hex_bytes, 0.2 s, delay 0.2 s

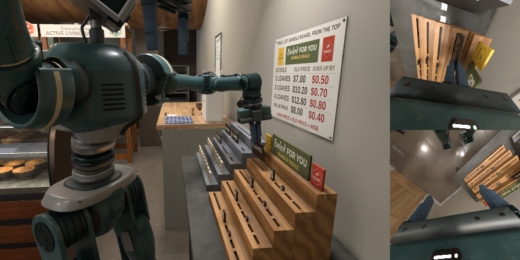R -52 -55 532, 0 100 0, 42 0 91, 110. L 221 234 877, 14 99 -5, 99 -14 9, 5. Base. Camera 1288, 0 22 98, 100 0 0

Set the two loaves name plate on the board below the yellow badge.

8008008008008008000007FA801804800800800FFF800800800
